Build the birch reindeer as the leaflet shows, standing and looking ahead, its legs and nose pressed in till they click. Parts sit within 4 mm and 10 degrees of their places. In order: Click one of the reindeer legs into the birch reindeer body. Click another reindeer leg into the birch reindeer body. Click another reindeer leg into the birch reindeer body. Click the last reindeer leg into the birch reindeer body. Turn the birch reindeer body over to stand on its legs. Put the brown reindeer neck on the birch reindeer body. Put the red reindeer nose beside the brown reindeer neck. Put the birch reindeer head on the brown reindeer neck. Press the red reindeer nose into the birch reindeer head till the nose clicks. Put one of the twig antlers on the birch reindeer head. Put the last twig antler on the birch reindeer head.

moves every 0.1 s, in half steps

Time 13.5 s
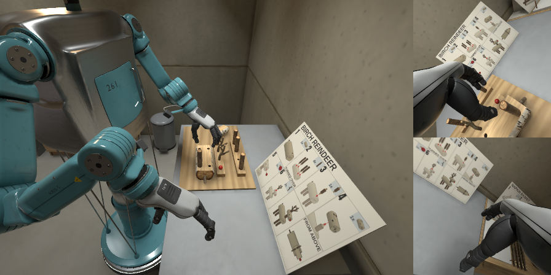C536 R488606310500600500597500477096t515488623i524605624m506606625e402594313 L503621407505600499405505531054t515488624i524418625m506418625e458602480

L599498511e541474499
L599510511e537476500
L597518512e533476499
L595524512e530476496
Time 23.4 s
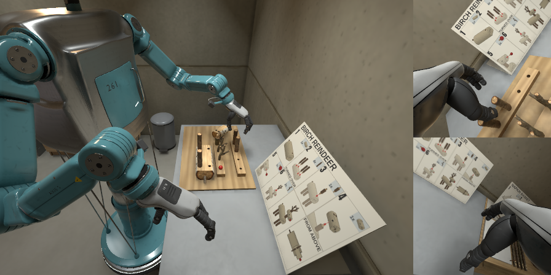C536 R488606310500600500597500477096t515488623i524605624m506606625e402594313 L538631441503600499405503530055t515489625i524419625m506418625e465594502

L508528500
hold
hold
hold
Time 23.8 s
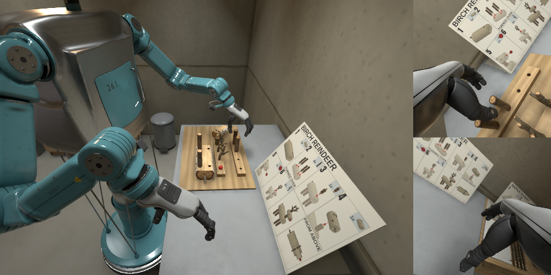C536 R488606311500600500597500477096t515488623i524605624m506606625e402594313 L539634441504600499405504530055t515489625i524419625m506418625e464595502

L501526502t500494500i500506500m500506500
L501550502t500489500i500511500m500511500
L500554500t500488500i500512500m500512500
L500540500499500498500t500489500i500512500m500512500
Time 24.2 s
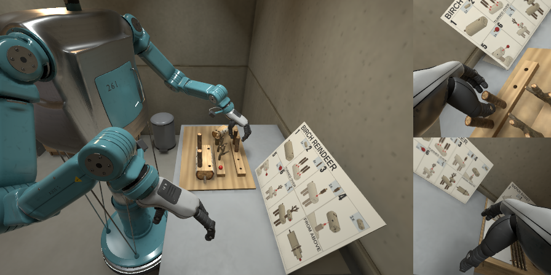C536 R488606311500600500597500477096t515488623i524605624m506606625e402594313 L539642441504600499405504530033t515478625i524430625m506430626e462596501

L500522500t500489500i500512500m500512500
L500508500t500489500i500505500m500506500
Lt500495500i500505500m500505500
Lt500499500i500501500m500501500
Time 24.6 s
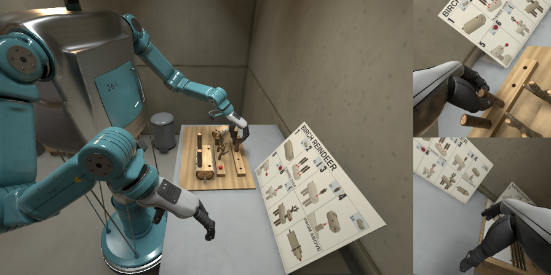C536 R488606311500600500597500477096t515488623i524605624m506606625e402594313 L539644441505600499405505530015t515469625i524438626m506439626e462597500

Lt500495498i499504499m500504498
Lt501489496i499505498m500505497
Lt501486495i499506498m500506497
Li499506498
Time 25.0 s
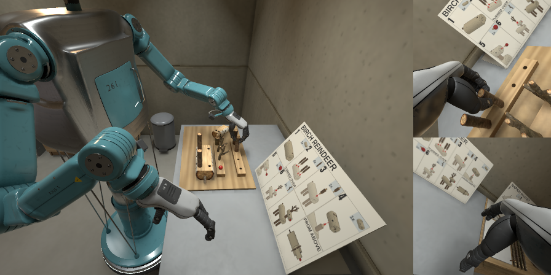C536 R488606311500600500597500477096t515488623i524605624m506606625e402594313 L539644441505600499405505530012t515467624i524440625m507440625e462597500

Lt501487496i499507498m499507498
hold
hold
L500486500e506492507
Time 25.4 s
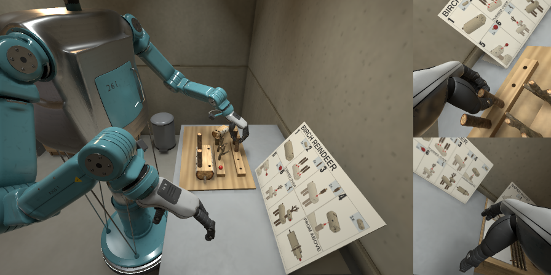C536 R488606311500600500597500477096t515488623i524605624m506606625e402594313 L539644441504600499405505530012t515467624i524440625m506440625e462597500

L500472500
L500462500500502500500
L498456499500504500500
L494442493500510500500
